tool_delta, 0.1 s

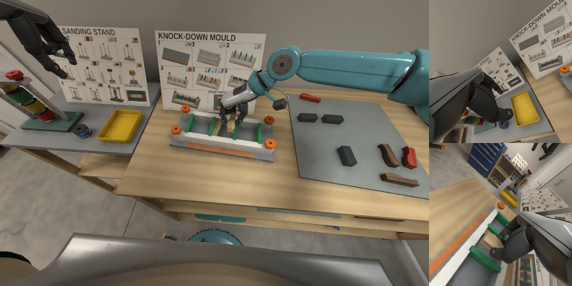R 56 360 339, 0 100 0, -98 0 18, 11, tips 15 27 124, 15 62 125, 6 45 62. L -335 165 327, 0 100 1, 18 1 -98, 26, tips 15 -18 124, 15 -76 125, 6 -43 74. Base. Camera 1290, 0 82 57, 100 0 0

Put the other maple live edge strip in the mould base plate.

R500517513500499500489t501516496i503486495m500500500 L500500500500500500499t500500500i499500500m500500499 B500500500
